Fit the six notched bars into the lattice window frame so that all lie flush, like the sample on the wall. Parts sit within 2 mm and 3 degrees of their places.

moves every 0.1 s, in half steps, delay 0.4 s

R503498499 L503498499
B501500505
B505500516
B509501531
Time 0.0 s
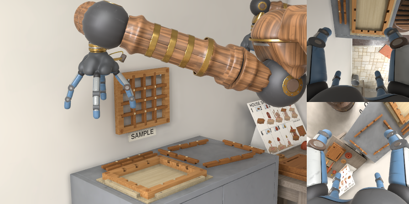C511 R603557689494600501439496579196t500390679i609500679m500609679r391500679e708513675 L455567606499600507600501502195t500610679i610500679m500390679r390500679e476498497

B513501545
B516502556
B519502564
B520502568
B519502568
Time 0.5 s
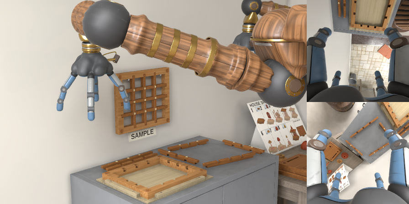C511 R590557688493600500433496574196t500390679i609500679m500609679r391500679e699513680 L449566595498600507600501509195t500610679i610500679m500390679r390500679e476498491

B518503563
R508498497 B516502555
B512501544
B508501531
B504500515
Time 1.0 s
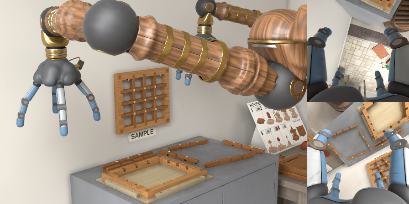C511 R544557678494600499417496555196t500390679i609500679m500609679r391500679e653513697 L430567553497600506594501533195t500610679i610500679m500390679r390500679e483498460

hold
hold
hold
hold
R503508499502494501500t500501500i499500500m500499500r501500500
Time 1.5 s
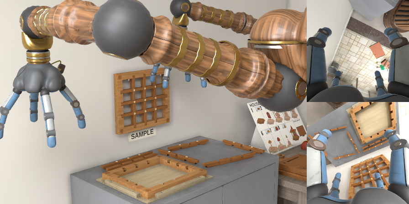C511 R523557669495600498411496545196t500390679i609500679m500609679r391500679e625513701 L425567531496600506590501544195t500610679i610500679m500390679r390500679e491498442

R512518499504488505500t500507500i494500500m500494500r506500500
R521524499509482509500t500512500i488500500m500488500r512500500
R529528501513474514500t500511500i489500500m500489500r511500500
R538534500519464516500t500508500i489500500m500489500r511500500
R546540499522460518500t500505500i489500500m500489500r511500500e562530516
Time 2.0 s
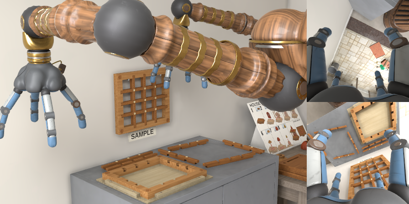C511 R524559669494600499409495542196t500391679i609500679m500609679r391500679e625513701 L425567531496600506590501544195t500610679i610500679m500390679r390500679e491498442

R552542500524458515500t500505500i489500500m500489500r511500500e571524514
R556544500526456511500t500506500i489500500m500489500r511500500
R559544499524454506500t500507500i489500500m500489500r511500500
R563546501522454500500t500508500i489500500m500489500r511500500 L504496502
R564548502521454495500t500508500i489500500m500489500r511500500e560520502
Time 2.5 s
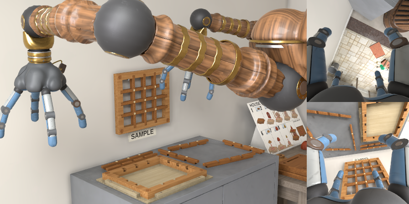C511 R533568670479597512403477510164t500406679i590500679m500590679r410500679e638520705 L426566531496600506590501544195t500610679i610500679m500390679r390500679e491498442

R564548502519454489500t500509500i489500500m500489500r511500500e555512499
R563548501516454486500t500509500i489500500m500489500r511500500e553508498
R563550501512454481500t500509500i488500500m500488500r512500500e547510497
R562550503507454479500t500509500i488500500m500488500r512500500e541508494
R557552502503456477500t500510500i488500500m500488500r512500500
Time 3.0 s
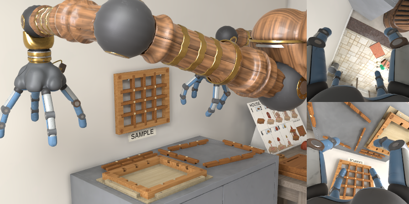C511 R549581670470593521410479461136t500418679i574500679m500574679r426500679e658527707 L426566531496600506590501544195t500610679i610500679m500390679r390500679e490498442

R555554503498456474500t500512500i487500500m500487500r513500500
R550556503494456472500t500512500i487500500m500487500r513500500
R546560503490458472500t500512500i487500500m500487500r513500500
R540564500487458473500t500513500i487500500m500487500r513500500
R530564502489464478500t500513499i487500499m500487499r513500499e492524503
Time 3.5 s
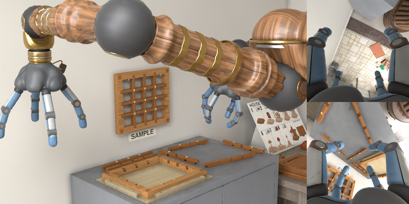C511 R565596670479596517435499424104t500433679i556500679m500556679r444500679e672529706 L426566531496600506590501544195t500610679i610500679m500390679r390500679e490498442

R521562502489472486500t500513499i486500499m500487499r514500499e488520501
R513552500493484492500t500513500i494500500m500494500r506500500e490524502 Le495502506
R507538499499494497500t500512500i495500500m500495500r505500500
R504526497t500512500i497500500m500496500r503500500
R503516499t500506497i487500495m500487495r513500495
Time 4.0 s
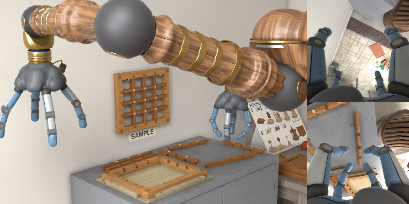C511 R576614670498600502469501405064t500453679i537500679m500537679r463500679e675535705 L426566531496600506590501544195t500610679i610500679m500390679r390500679e490498442

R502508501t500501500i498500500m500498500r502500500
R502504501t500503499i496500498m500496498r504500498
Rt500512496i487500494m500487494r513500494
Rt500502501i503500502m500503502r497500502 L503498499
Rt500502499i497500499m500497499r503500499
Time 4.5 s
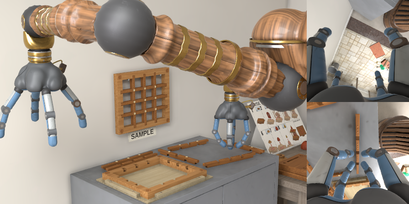C511 R577623670500600500474500403035t500470677i525500677m500525677r475500677e674540705 L426566531496600506590501544195t500610679i610500679m500390679r390500679e490498442

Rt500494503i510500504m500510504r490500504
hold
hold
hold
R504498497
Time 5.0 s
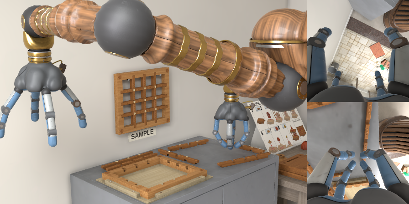C511 R577623670500600500474500403028t500475677i522500676m500522676r478500676e674540705 L426566531496600506590501544195t500610679i610500679m500390679r390500679e490498442

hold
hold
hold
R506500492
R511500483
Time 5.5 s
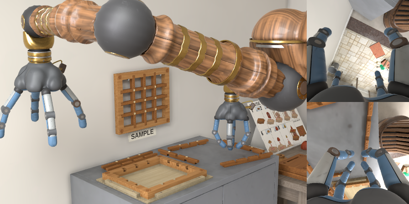C511 R577623670500600500474500403037t500471679i528500678m500528678r472500678e674540705 L426566531496600506590501544195t500610679i610500679m500390679r390500679e490498442

R513502475500502500500
R514506469
R514520469
R513532475
R507538486
R505538496
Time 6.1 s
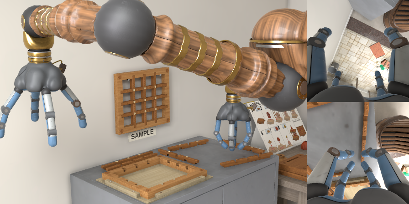C511 R579624667500600500473500404037t500471679i528500678m500528678r472500678e675541705 L426566531496600506590501544195t500610679i610500679m500390679r390500679e490498442

R503534499
R502528501e496512500
R503522499
R503516499
R503512499
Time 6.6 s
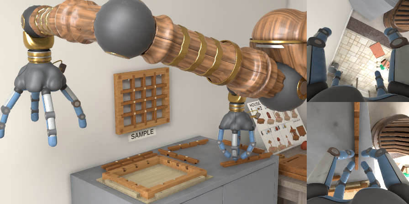C511 R581632661500600500473500404037t500471679i528500678m500528678r472500678e674547705 L426566531496600506590501544195t500610679i610500679m500390679r390500679e490498442

R502510501
hold
R502508501m500501501r499500501
Ri501500501
hold
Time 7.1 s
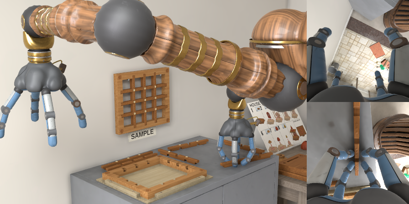C511 R581638661500600500473500404037t500471678i528500678m500528678r472500678e674550705 L426566531496600506590501544195t500610679i610500679m500390679r390500679e490498442

hold
R503494504500502500500t500499501r498500501
R506478505m500502501
R519468512m500501500r499500500
R532470516t500501500
R543480522m500499500r501500500
R549492527
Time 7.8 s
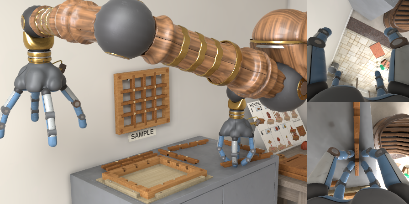C511 R581638661500600500472500404038t500471679i529500679m500529679r471500679e674550705 L426567531496600506590501544195t500610679i610500679m500390679r390500679e490498442

R544506525
R534518517
R520520510
R509518505
R504514500500500500500
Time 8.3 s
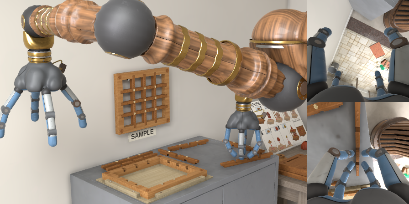C511 R589632667500600500472500404038t500471679i529500679m500529679r471500679e686545702 L426566531496600506590501544195t500610679i610500679m500390679r390500679e490498442

R503510499
hold
hold
hold
Rt500506500i494500500m500494500r506500500
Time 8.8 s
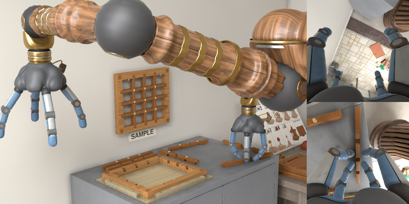C511 R594637669500600500472500404037t500472679i529500679m500528679r471500679e692547700 L426566531496600506590501544195t500610679i610500679m500390679r390500679e490498442

hold
Rt500506500i494500500m500494500r506500500
Rt500506499i493500499m500494499r506500499
Rt500506499i494500499m500494499r506500499
Rt500501500i497500500m500499500r506500500
Rt500502499i496499498m499496498r504500498
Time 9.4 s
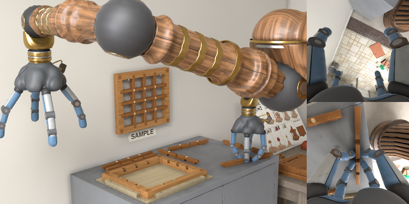C511 R594637669500600500472500404028t500477679i524500679m500524679r476500679e692547700 L426566531496600506590501544195t500610679i610500679m500390679r390500679e490498442

Rt500505496i491499495m499492495r507501495
R503492499t500506497e496490503
R501476498i493499496e495478504
R494456495503498504500i494498497m498494498r505502498
R482442486507498508500i494497497m498495498
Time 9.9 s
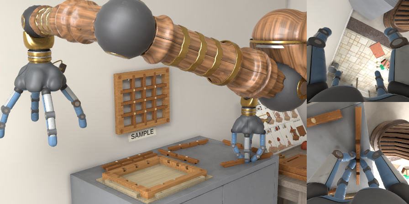C511 R594637669500600500472500404022t500479679i521501680m501521679r480499680e692547700 L426566531496600506590501544195t500610679i610500679m500390679r390500679e490498442

R463442472513496514500r505503498
R438452455519494521500
R418464444518492525500
R411474441516492526500i494496497r506503497
R412482439510492523500
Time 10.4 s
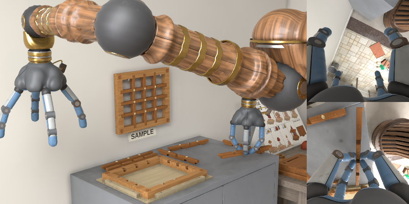C511 R591627668496600504473503404019t500481679i520501678m501519678r481499678e691542701 L426566531496600506590501544195t500610679i610500679m500390679r390500679e490498442

R412486439506492519500
R411490441502492514500e390522504
R409492442496492512500i494495497m497494497e392520496
R409496442495492506500e389514492
R409498442495492502500
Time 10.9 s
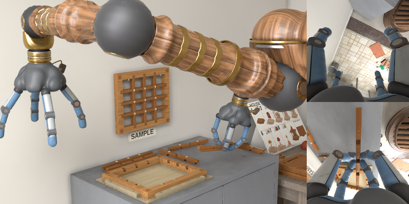C511 R566619653474595517479512403019t500481679i520501678m501519678r481499678e668545706 L425567531496600506590501544195t500610679i610500679m500390679r390500679e490498442

R408498443493492496500
R408500443491492491500
R408504443490492484500
R408510443490492475500
R414514449491492470500m496495497r506504497e375496440
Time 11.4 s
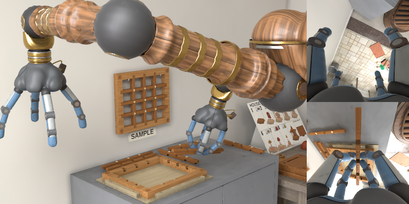C511 R539618636469594512485508401019t500481679i520501678m501519678r481499678e635549705 L425567531496600506590501544195t500610679i610500679m500390679r390500679e490498442

R430520457492494471500e393500438
R451524468496494478500e421508448
R475530483497496487500e453516465
R492528494e481516484
R500520500500500500500
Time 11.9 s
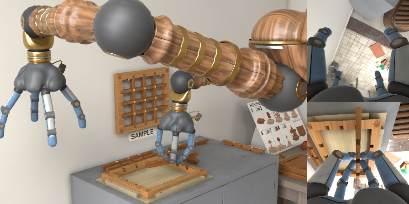C511 R514621621491600502493501400019t500481679i520501678m501519678r481499678e600549693 L425567531496600506590501544195t500610679i610500679m500390679r390500679e491498442

R504512502
R503506499499500502500
hold
hold
hold
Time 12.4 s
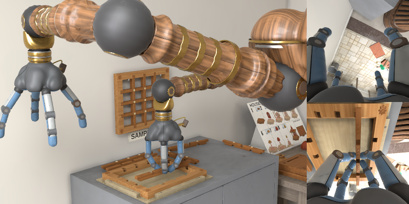C511 R509628618501600500496500400019t500481679i520501678m501519678r481500678e588552685 L426566531496600506590501544195t500610679i610500679m500390679r390500679e491498442

hold
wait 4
R502502501503498499500
R502506501506498496500
R500508500507498495500
R500508500
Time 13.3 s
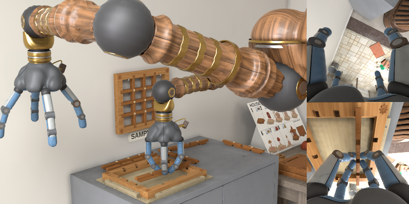C511 R509629617500600500496500400019t500481679i520501678m501519678r481499678e589553685 L426566531496600506590501544195t500610679i610500679m500390679r390500679e491498442

R504508500
R506508501
R504506502
R504504502500502500500t501505497m496495498r506504497
R502502501500504500500
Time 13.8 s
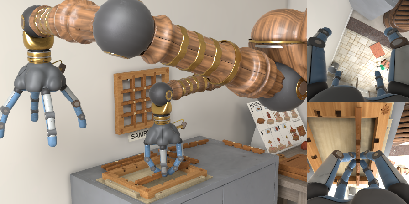C511 R508631617503600504497504400019t500481679i520501678m501519678r481499678e586552683 L425567531496600506590501544195t500610679i610500679m500390679r390500679e491498442

R501500503500504500500
R502500501
R502502501499500502500
R502504501498498504500
R503502499497498505500
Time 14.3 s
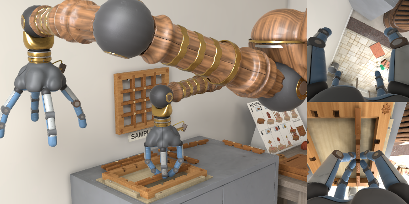C511 R509633618503600503496504400019t500481678i520501678m501520678r481500678e586553683 L426566531496600506590501544195t500610679i610500679m500390679r390500679e491498442

R503502499496498503500
R503502499497498501500
R505500498499500502500
R506498496
R505500498
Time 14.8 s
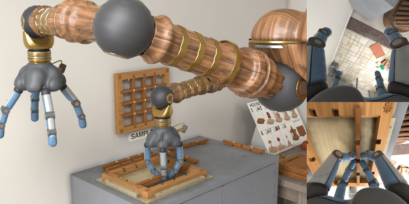C511 R508634618501600502496502400019t500481678i520501678m501520678r481500678e587555683 L426566531496600506590501544195t500610679i610500679m500390679r390500679e491498442

hold
R504502502
R502506501501500498500
R502506501
R502502501
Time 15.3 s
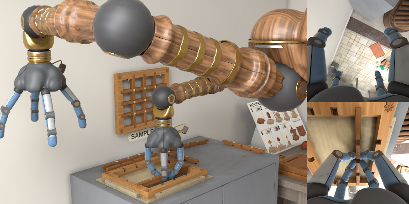C511 R509634617500600501496501400019t500481678i520501678m501519678r481500678e588555684 L426566531496600506590501544195t500610679i610500679m500390679r390500679e491498442

hold
hold
Rt500503499i497497499m498497499r503502499
R502504501t500499500i499500500m500499500r501500500
R502502501i501500500m500501500r499500500
R504500502t500498500i502500500m499502500r498500500
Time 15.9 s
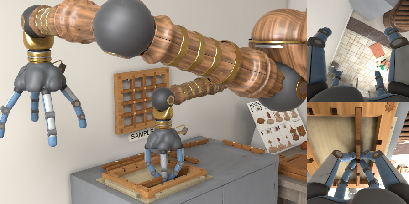C511 R509635617501600501496501400019t500481678i520501678m501519678r481500678e588556683 L426566531496600506590501544195t500610679i610500679m500390679r390500679e491498442

R504498502t500498500i503499500m499503500r497501500
R504494502t500497500i503499500m499503500r496501500
R502480501t500493500i507499500m499508500r493501500
R505466498501500503500i506499500e496476503
R520454488501500512500m499505500
R536446478502500523500r497500500
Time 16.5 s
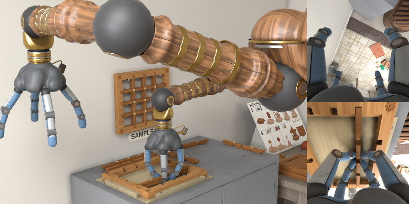C511 R509636618501600501496501400024t500478679i522501679m501522678r479499678e588556683 L425567531496600506590501544195t500610679i610500679m500390679r390500679e490498442

R543448486503498538500
R538456504504498545500
R503472542505500530500
R461486576504500509500r500500501e530484520
R436496593504500497500e506480505
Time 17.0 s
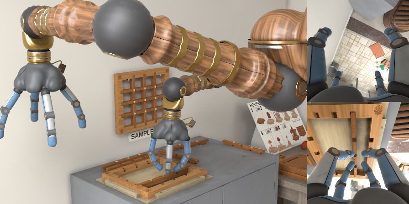C511 R513624615488599503496503400038t500472678i528500679m500529678r472500678e592551687 L425567531496600506590501544195t500610679i610500679m500390679r390500679e491498442

R432500593503500490500e492482498
R434500590500500487500e478482491
R434500590501502485500
R432502589499502484500
R433504587498500483500
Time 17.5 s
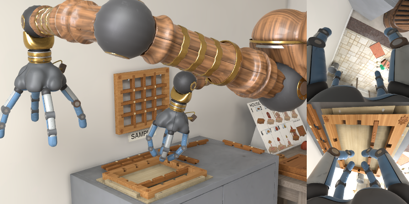C511 R507619629471596507496506400038t500472679i529500679m500529678r471500679e604548695 L426566531496600506590501544195t500610679i610500679m500390679r390500679e490498442

R441508575498500483500e443498462
R451508560497500487500e443496462
R464510544500500491500
R479514532501500494500
R492514516
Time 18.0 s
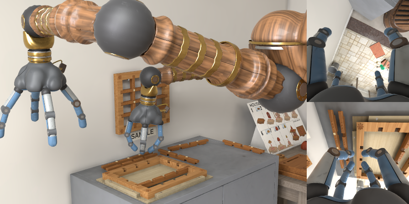C511 R487621657489599505497505400038t500472679i529500679m500529678r471500679e594545690 L426566531496600506590501544195t500610679i610500679m500390679r390500679e491498442

R499514506
R502508501
R503504499
hold
hold
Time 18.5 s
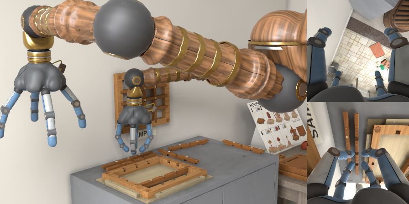C511 R479625666497600503498503400038t500472679i529500679m500529678r471500679e585546683 L426566531496600506590501544195t500610679i610500679m500390679r390500679e491498442

hold
R502504501t500501501i499500500m500498501r502500500
R502514501t500502499i496500498m500497499r505500498
R500524500t500501500i499500500m500499500r501500500
R498528499
R498526499
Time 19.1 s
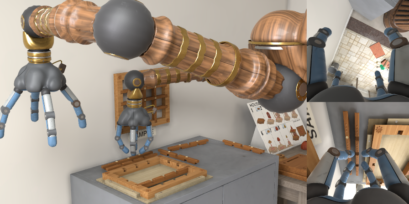C511 R479626666496600504497504400038t500472679i529500679m500529678r471500679e585546683 L426567531496600506590501544195t500610679i610500679m500390679r390500679e491498442

R502522501e489506490
R502518501e491504491
R502512501e491508491
R504510500e495514493
R503506499e495510493
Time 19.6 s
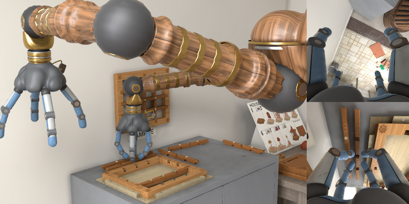C511 R478632666497600504497504400035t500473679i527500679m500527678r473500679e583550681 L425567531496600506590501544195t500610679i610500679m500390679r390500679e491498442

R503504499
R503502499
hold
Rm500501501
hold
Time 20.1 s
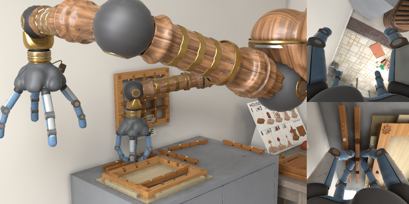C511 R478636666496600504497504400035t500473679i528500679m500527678r473500679e583552681 L426566531496600506590501544195t500610679i610500679m500390679r390500679e491498442

hold
Rt500505500i495500500m500496501r505500500
hold
Rt500505500i495500500m501495500r505500500
Rt500505500i495500500m501494500r506500500
Rt500505500i495500500m500494500r506500500
Rt500501499i499500499m500498499r502500499
Rt500503498i495500497m499494496r505500496
Rt500505497i492499496m499491495r508501495
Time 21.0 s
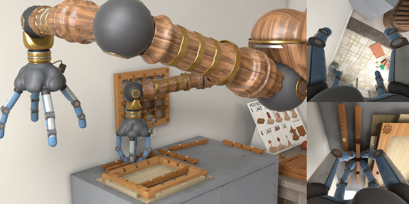C511 R478637666496600504497504400026t500478679i523500679m500523679r477500679e583552681 L425567531496600506590501544195t500610679i610500679m500390679r390500679e491498442

R504490500m499492496r507501496
R504472500i494498497m499494497r506502497
R512456490t500503498i497498498m498497498r504502498
R524446474501500503500
R542446454500500504500r503503498e524472524
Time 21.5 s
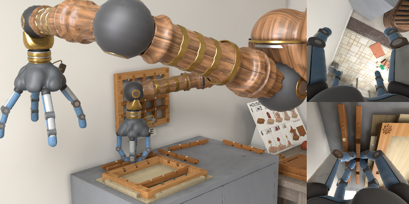C511 R478637666496600504497504400020t500480679i520501678m501520679r480499678e583552681 L426566531496600506590501544195t500610679i610500679m500390679r390500679e491498442

R560454432501500507500i496497498m498496498r504503498
R572464418501502507500i495497498m498495498r505503498
R575470411499502506500t500504498i494497497m498494497e527496518
R573476407497500505500r506502497e519496512
R569480405498500504500m497494497e512496508
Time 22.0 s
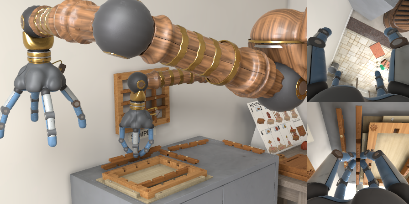C511 R483626660494600504497504400020t500480678i520501678m501520678r481499678e588546685 L426567531496600506590501544195t500610679i610500679m500390679r390500679e491498442

R541490424496500498500i494496497r506503497e485502490
R494500459495500488500e457508471
R460512495493500483500e447506464
R447524524495500484500i496496498m497495498r504503498
R456528533497500489500t500503498m497496498
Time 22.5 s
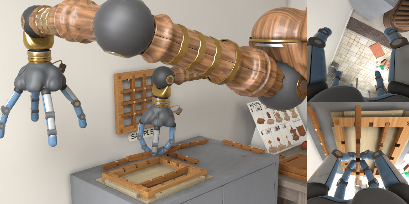C511 R501618635487599506496505400020t500480678i520501678m501519678r481499678e596543691 L426567531496600506590501544195t500610679i610500679m500390679r390500679e490498442

R476530524
R491526513500500500500m496495498
R500520504t500504498i495496497m496494497r505503497
R503512499t500503499i497497498m496496498r503503498
R503506499
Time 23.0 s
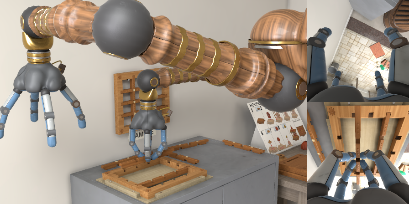C511 R493622634499600501496501400020t500480678i520500678m501519678r481499678e586546684 L425567531496600506590501544195t500610679i610500679m500390679r390500679e490498442

R502502501i497497499
hold
hold
hold
hold
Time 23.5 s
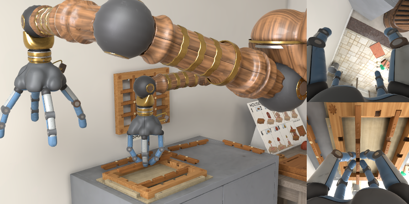C511 R491628636499600501496501400020t500480678i520500678m501519678r480499678e585549683 L426566531496600506590501544195t500610679i610500679m500390679r390500679e491498442

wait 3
R503502499499500497500
R502506496499500493500
R502508496500498491500
R503510499502498492500
R503510499
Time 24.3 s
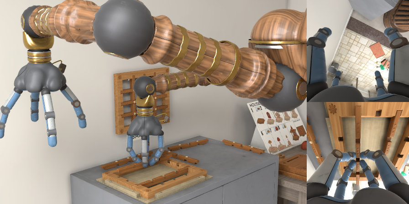C511 R491628636499600501496501400020t500480678i520500678m501519678r480499678e585549683 L426566531496600506590501544195t500610679i610500679m500390679r390500679e491498442

R503508499
R504506502e494500495
R504504502
R504502502500502500500
R504502502500504500500
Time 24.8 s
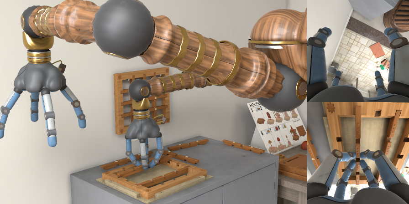C511 R491631635506600501497502400020t500480678i520500678m501519678r480499678e582550680 L425567531496600506590501544195t500610679i610500679m500390679r390500679e491498442

R501500503500504500500
R501500503
R502500501499500502500
R502502501497498505500
R503504499495498504500
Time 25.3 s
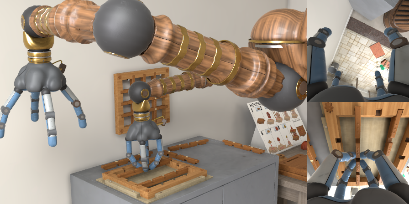C511 R491632635506600501496502400020t500480678i520500678m501519678r480499678e582550680 L426566531496600506590501544195t500610679i610500679m500390679r390500679e491498442

R503502499496498503500
R504500497
R506500496499500502500
R506500496
hold
